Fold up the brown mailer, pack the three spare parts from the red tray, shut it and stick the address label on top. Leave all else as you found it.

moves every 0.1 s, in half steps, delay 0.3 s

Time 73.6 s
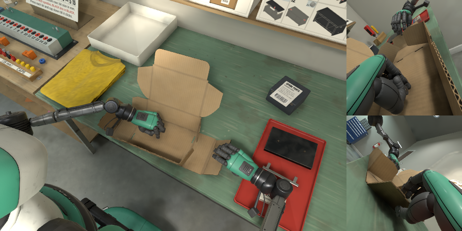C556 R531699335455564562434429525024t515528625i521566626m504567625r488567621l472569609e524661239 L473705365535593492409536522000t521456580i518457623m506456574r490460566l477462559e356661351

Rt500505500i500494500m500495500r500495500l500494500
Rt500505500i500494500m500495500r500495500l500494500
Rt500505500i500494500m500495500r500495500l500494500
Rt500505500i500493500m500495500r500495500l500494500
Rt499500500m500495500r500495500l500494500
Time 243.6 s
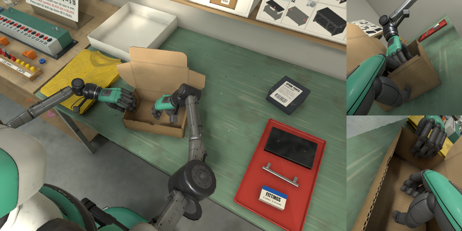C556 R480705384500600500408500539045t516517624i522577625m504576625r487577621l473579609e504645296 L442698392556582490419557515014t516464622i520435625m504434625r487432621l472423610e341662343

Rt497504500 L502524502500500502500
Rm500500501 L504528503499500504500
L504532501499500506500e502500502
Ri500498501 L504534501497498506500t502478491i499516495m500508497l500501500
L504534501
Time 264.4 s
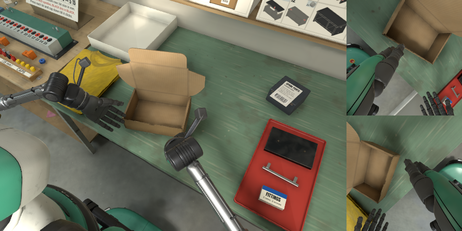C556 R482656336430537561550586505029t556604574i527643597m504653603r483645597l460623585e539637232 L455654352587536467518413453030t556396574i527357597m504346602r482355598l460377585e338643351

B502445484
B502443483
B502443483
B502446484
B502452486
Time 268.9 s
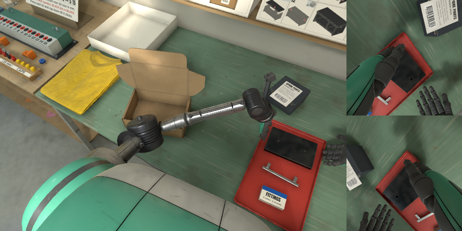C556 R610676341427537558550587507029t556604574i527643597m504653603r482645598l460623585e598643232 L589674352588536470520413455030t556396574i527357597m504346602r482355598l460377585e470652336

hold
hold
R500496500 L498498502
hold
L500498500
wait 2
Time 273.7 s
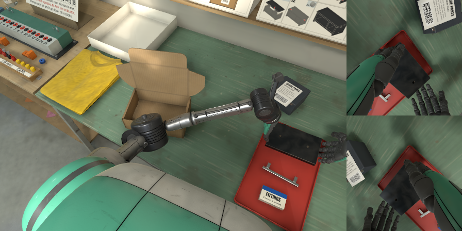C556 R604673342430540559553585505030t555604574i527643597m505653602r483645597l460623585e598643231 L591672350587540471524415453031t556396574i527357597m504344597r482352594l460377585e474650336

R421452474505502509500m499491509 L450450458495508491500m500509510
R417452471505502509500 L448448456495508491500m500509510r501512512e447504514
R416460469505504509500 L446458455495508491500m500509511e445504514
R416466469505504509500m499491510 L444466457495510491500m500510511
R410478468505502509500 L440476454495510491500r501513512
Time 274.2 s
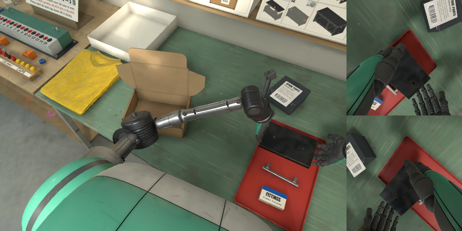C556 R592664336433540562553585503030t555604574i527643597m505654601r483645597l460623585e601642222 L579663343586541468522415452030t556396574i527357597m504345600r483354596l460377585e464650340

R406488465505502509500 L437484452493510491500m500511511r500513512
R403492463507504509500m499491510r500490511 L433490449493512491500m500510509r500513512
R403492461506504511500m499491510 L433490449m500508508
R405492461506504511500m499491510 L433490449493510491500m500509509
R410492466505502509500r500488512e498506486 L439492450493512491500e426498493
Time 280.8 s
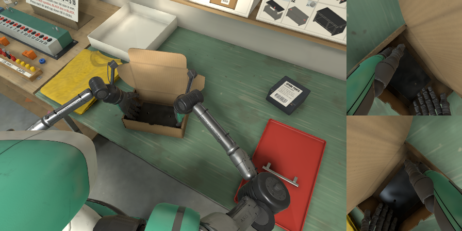C556 R480685385418545535554582519028t555604574i527643597m504651605r482642600l460623585e547651289 L464684388589545497540418460028t556396574i527357597m504349605r482358601l460377585e364656329

R496456499m501496504r501497503 L502456498m501506505r501506505
R490440500501500504500m501498502r501499501 L509440495m501504504
R484432502501498508500m501499501r501500500e502478514 L515432494499502494500m501503503r501505504
R488416502502498512500m501498501r500499500 L513414496498502488500m500502501r500501501
R494406501504498515500m500497503r500498502 L506406499497502483500m500502502e498474514
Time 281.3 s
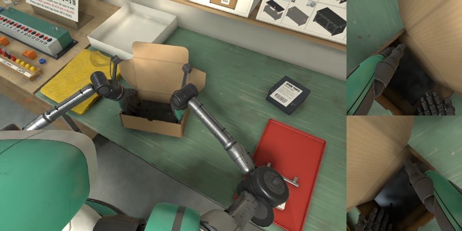C556 R480678385422551535559579518027t555604574i527643597m504648608r482640603l460623585e547648292 L464677388586551498546421459026t556396574i527357597m505353609r483363605l460377585e366653332

R492434499504498513500m500495504 L504436499m500503502r500502502
Rm500495505r500496504 L507474497m501501501r500501501
Rm500495505r500496504 Lm501501501r500501501
Lm501501501r500501502
Lm501502502r501502502
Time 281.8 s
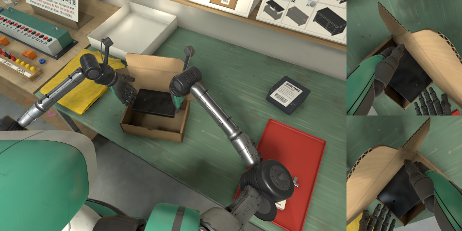C556 R479662385419546535555582519029t555604574i527643597m504653603r482644598l460623585e548643294 L465660388589546497541418460028t556396574i527357597m504349605r482358600l460377585e367648335

Rr500497503 Lr501502503
Lr501502503
Lm500503504r500503504
Rm501496504 Lm500504504r500505505
R495500493r500498502 L504500490m500504505r501507507
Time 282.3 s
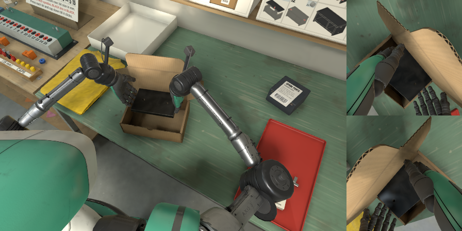C556 R479662385418545535554582519029t555604574i527643597m504652603r482644599l460623585e548643294 L465660388589546497541418460030t556396574i527357597m505346601r482354596l460377585e367648335

R493506483 L501506480r501506506
R491512478 L502512476m500504504r501503503
R491518480 L501518478
R492526487 L502526484
R493534493 L504534490
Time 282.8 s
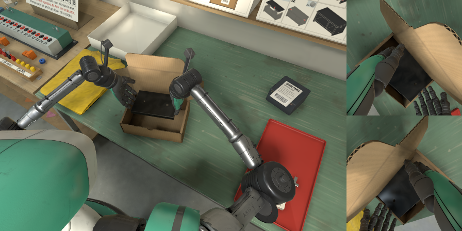C556 R478663383418545535554582519029t555604574i527643597m505653602r482645598l460623585e549643293 L465661386589546497541418460030t556396574i527357597m505346602r482355598l460377585e366648334

R494540497m500495505 L503540494m500504505
R494544499m500495506 L505542497m500505505
R494544499 L505542497501500496500r500504504
R494542499 L505542497
R494536499m500496505 L505536497m500505506
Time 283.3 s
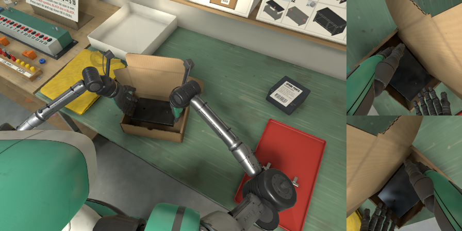C556 R478673380418545535554582519029t555604574i527643597m504653602r482644598l460623585e549647289 L464672383589545497541418460030t556396574i527357597m504346601r482355597l460377585e363653331

R494528499 L505528497m500505506r501504504
R494522499 L505522497r501504505
R494520499m501495506 L505522497m500504505r501503504
R494516499m501494506 L507516497
Rm501493507
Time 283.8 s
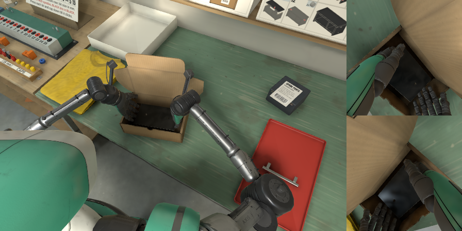C556 R478682380418545535554582519030t555604574i527643597m504654602r482645597l460623585e549651287 L464681383589545497541418460029t556396574i527357597m504347602r482356598l460377585e363656328

Rm500493507
Rm500496503 Lm500504504
Rm500496504
R496498499500500500500 L500498498500500500500
R504500501499498494500r501498504 L494498501501500504500m501504505
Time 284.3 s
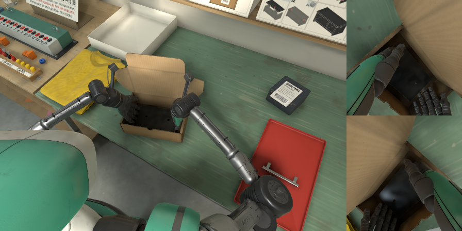C556 R478684380418545535554582519029t555604574i527643597m504653603r482644598l460623585e548651287 L464683383589545497541418460030t556396574i527357597m504346602r482355597l460377585e363657327

R506492501499498494500e503488509 L491490503501500506500
R502482500m500498501r500501500e505486507 L496480501r500500499
R500474498m500501498r500502498 L498474500m500498497r499497497
R500474498m500504496r499503497 L500472500m499497496
R502478500r500500499 L500480500r500498498
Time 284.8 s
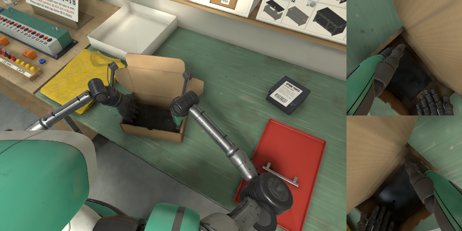C556 R479682380420549535557580519027t555604574i527643597m504649606r483643600l460623585e549649288 L463681384587549498544420460028t556396574i527357597m505350606r483358601l460377585e363656328

Rr500500499
Rm500501499r500499500 L500498500m500499499
Rr500499500
Rr500503495
R496484499 L505484497e501488508
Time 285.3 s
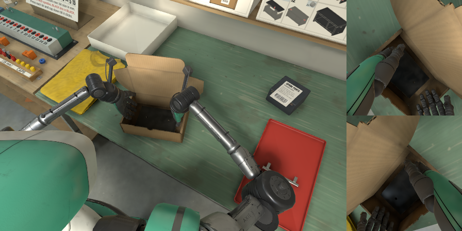C556 R479678380420548535557580519029t555604574i527643597m504653602r483642602l460623585e549648289 L463677384587549498544420460029t556396574i527357597m504347603r483355598l460377585e363654329

R490462498498500500500 L511460496502502500500
R490436498500500502500 L510434498500502498500
R496418497501500508500r499503496 L505416497497500491500
R515436470502490502500 L491432480502512498500
R536476427504474486500 L473472453512530514500
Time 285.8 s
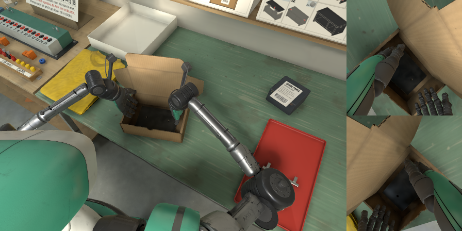C556 R477673380420549534556581518030t555604574i527643597m504653602r483642602l460623585e549647290 L465671383587548497543420459030t556396574i527357597m504347602r483355598l460377585e364652331

R552504399506464477500 L463498438519542523500
R557512393506462475500 L457504437520546525500
R559516396504462472500e555456409 L454504442518548527500
R562518398504460472500 L453504448518548529500
R566518401504460472500 L454502458520548527500
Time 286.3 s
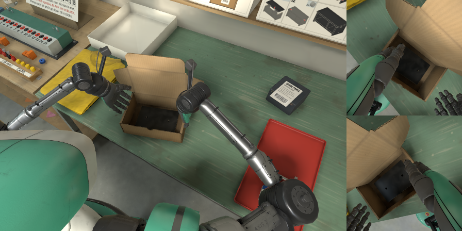C556 R487664361420557519559573534030t555604574i527643597m504653602r482642602l460623585e560640277 L457662371578560481538430440030t556396574i527357597m504347602r483355598l460377585e357647331

R570520403504460472500 L453502464520548527500
R575520408505458470500 L454500473520548529500
R578522413505458470500 L455498479520548529500
R582522417505458470500 L453496487518548527500
R585522422505458470500 L454494495520548527500
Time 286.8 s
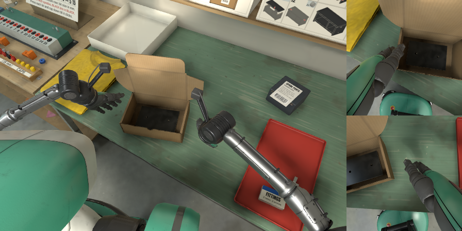C556 R506670333435576495559554560030t555604574i527643597m504653602r482642602l460623585e570622249 L443663359546582466521453415030t556396574i527357597m504347602r483355598l460377585e349640329

R588524427505458468500e468412416 L457492501520548527500
R592526431507456469500 L458490508520548529500
R595526438507456469500r500503496 L470480526525538522500
R600526445507460467500 L486470552535524511500
R606526458511470467500 L498464564540514504500e495480503
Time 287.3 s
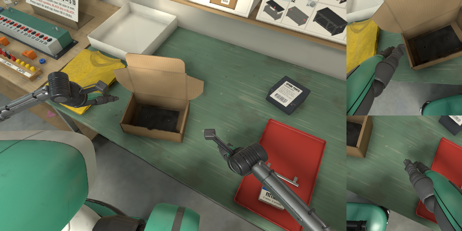C556 R530677312465591479543535583030t555604574i527643597m504653602r482642602l460623585e563596225 L430662358507595471490471405030t556396574i527357597m504347602r483355598l460377585e344634328

R611524473517484470500 L504460567539508498500
R617518488524506475500 L506456566539504494500
R619510502531526481500e491520468 L508456564538500492500
R588506508526528488500 L507466546527498494500
R538502506513514496500 L503484521513500496500
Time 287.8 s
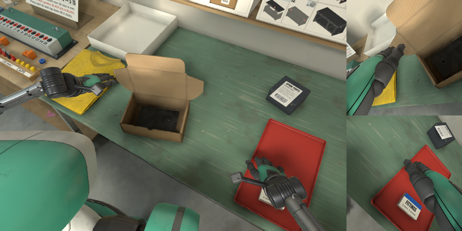C556 R558684302494599485531516594030t555604574i527643597m504653602r483642602l460623585e555586216 L428654374500600501478501403030t556396574i527357597m504347602r483355598l460377585e343630329

R508500503504504499500 L499498506504500499500
hold
hold
hold
hold
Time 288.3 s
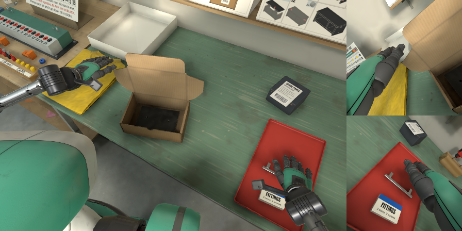C556 R573685303501600500545500590030t555604574i527643597m504653602r483642602l460623585e554590211 L429648383504598517478517404030t556396574i527357597m504347602r483355598l460377585e343630329

L500500498
L500502498
hold
hold
hold
